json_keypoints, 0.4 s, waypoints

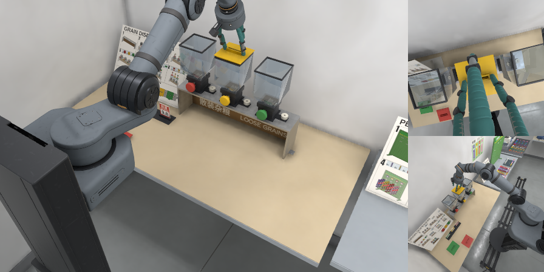R 815 -10 413, 39 1 -92, 47 -86 19, 77. Base. Camera -329 -619 1164, 60 40 -69, 55 -83 -1
{"arm": {"points": [767.9, -11.1, 523.6, 792.7, 31.7, 404.1, 837.8, -51.7, 422.6]}, "base": [0.0, 0.0, 0.000]}

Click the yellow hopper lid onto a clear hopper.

{"arm": {"points": [767.9, -10.0, 538.1, 794.8, 28.7, 419.4, 835.6, -46.6, 436.1]}, "base": [0.0, -0.2, 0.000]}
